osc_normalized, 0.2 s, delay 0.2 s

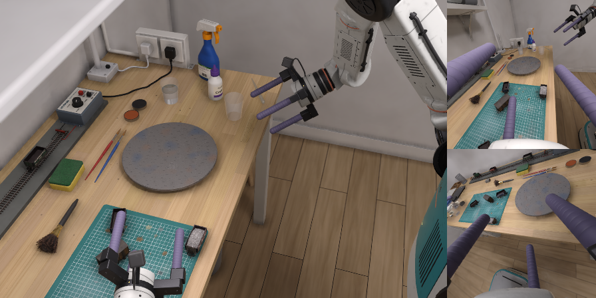R 520 -350 1003, 79 40 -47, 57 -75 32, 110. L 636 116 1045, 30 -95 -7, -95 -31 7, 116. Camera 325 555 1767, 23 -68 -69, -95 -30 -2

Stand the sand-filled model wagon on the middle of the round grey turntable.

[0.031, 0.101, -0.034, -0.087, 0.048, 0.054, -0.90, -0.002, -0.006, 0.002, 0.000, 0.000, 0.000, -1.00]
